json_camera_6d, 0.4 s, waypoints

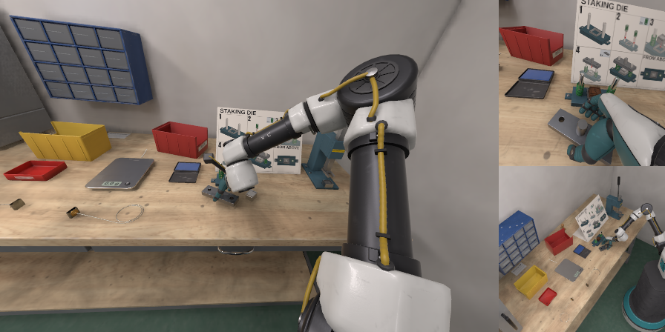R -109 95 620, -53 65 54, 24 -50 83, 63, tips 15 8 124, 22 85 125, 4 86 125, -13 86 122, -28 88 109. Base. Head -48 27. Camera 456, 10 -84 -53
{"arm": {"position": [-0.109, 0.095, 0.620], "rotation": [-0.811, -0.574, -0.108, 0.240, -0.496, 0.835], "gripper": 0.063, "thumb": [0.015, 0.008, 0.124], "index": [0.022, 0.085, 0.125], "middle": [0.004, 0.086, 0.125], "ring": [-0.013, 0.086, 0.122], "little": [-0.028, 0.088, 0.109]}, "base": [0.000, 0.000, 0.000], "head": [-0.831, 0.468]}

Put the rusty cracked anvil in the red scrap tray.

{"arm": {"position": [-0.105, 0.058, 0.596], "rotation": [-0.811, -0.575, -0.109, 0.240, -0.496, 0.834], "gripper": 0.063, "thumb": [0.015, 0.007, 0.124], "index": [0.021, 0.084, 0.126], "middle": [0.004, 0.085, 0.125], "ring": [-0.013, 0.086, 0.122], "little": [-0.027, 0.087, 0.109]}, "base": [0.000, 0.000, 0.000], "head": [-0.829, 0.470]}
